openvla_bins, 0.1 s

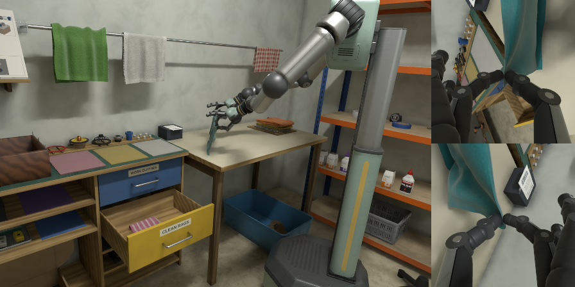R 4 -176 1804, -82 56 14, -57 -78 -24, 0, tips 0 -11 144, 23 78 145, 0 7 145, -23 78 145. L 14 -98 1558, -75 45 48, 56 82 12, 0, tips 0 11 144, 23 -78 145, 0 -7 145, -23 -78 145. Base. Camera 1286, 6 -96 -29

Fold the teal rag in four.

131 131 129 128 128 128 0 128 128 128 128 128 128 128 128 128 128 128 128 131 131 129 128 128 128 0 128 128 128 128 128 128 128 128 128 128 128 128 128 128 128
